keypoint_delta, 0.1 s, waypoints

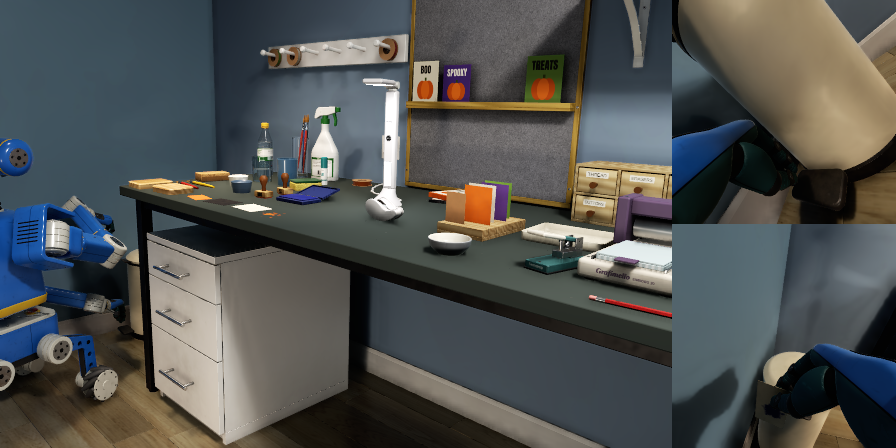R -980 561 2390, -21 83 51, 85 -10 52, 0, tips 15 42 124, 21 53 125, 5 53 125. L -925 940 2383, 6 91 41, -12 41 -90, 0, tips 15 -41 124, 21 -51 125, 4 -49 125. Base. Camera 1034, 0 21 98, 100 -1 0

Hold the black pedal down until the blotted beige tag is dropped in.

R500500500499500500499500500t501510497i499494498m500498499 L507526509498499501498499501t500497499i500502499m500500499 B501500500
